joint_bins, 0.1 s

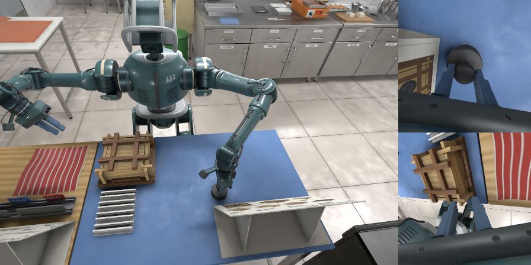R joints 102 99 -77 112 -51 103 -155, 290 -381 238, 0 52 -85, -1 -85 -52, 26. L joints 110 41 -124 93 105 -70 -46, 498 237 62, -1 1 -100, -100 0 1, 33. Torso joints 321. Base. Camera 939 57 862, -68 12 -72, 13 99 4

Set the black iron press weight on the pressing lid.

128 128 128 128 128 128 128 60 130 129 129 129 129 126 128 0 128 128 128 128
